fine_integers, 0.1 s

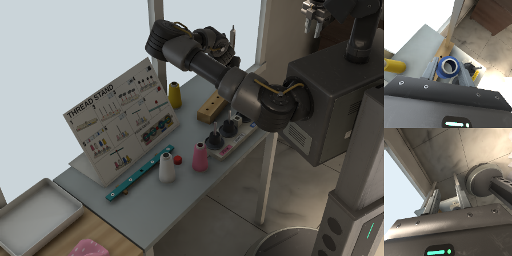R 549 -340 254, 0 0 -100, -99 -17 0, 38. L 570 63 207, 45 -46 -76, -71 -70 0, 46. Camera -676 965 1309, 63 -38 -68, -51 -86 0
54938,-34007,25363,-24033,20215,-17,3824,56976,6308,20683,25144,-10523,9219,4551

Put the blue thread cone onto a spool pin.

54932,-34044,25344,-24014,20230,-25,3824,51652,4937,22563,24354,-11549,8909,3670
